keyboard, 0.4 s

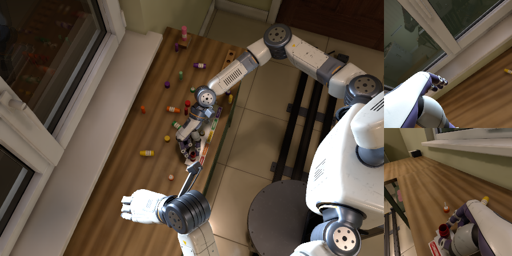R 9 1325 477, 25 72 -64, -93 1 -36, 8, tips 16 31 124, 16 61 125, 7 45 62, -10 43 56, -22 42 51. L -97 972 204, 0 100 0, 94 0 -33, 96, tips 15 12 123, 21 -106 124, 4 -106 125, -13 -107 122, -28 -104 102. Base. Camera 2144, 1 92 40, 100 -1 0

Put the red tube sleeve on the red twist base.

R> a1 f1 z10 thumb -1 -13 1 index -1 14 1 middle 0 -1 5 ring 0 -2 4 little 0 -1 3
